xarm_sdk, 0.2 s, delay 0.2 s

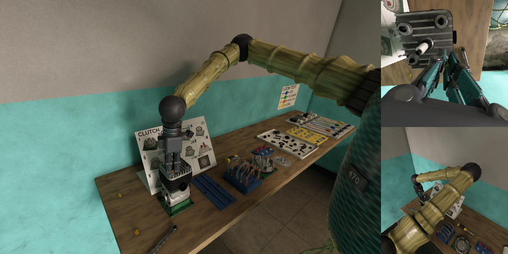R 637 -173 224, 0 0 -100, -50 87 0, 8. Base. Camera 453 347 642, 21 -89 -41, -97 -24 4
arm.set_servo_cartesian([636.8, -172.6, 223.8, -179.7, 0.0, -150.2])
arm.set_gripper_position(58)
base.move(0.0, 0.0, 0.0)

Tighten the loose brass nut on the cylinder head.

arm.set_servo_cartesian([638.0, -172.3, 223.7, -179.9, 0.6, -197.6])
arm.set_gripper_position(0)
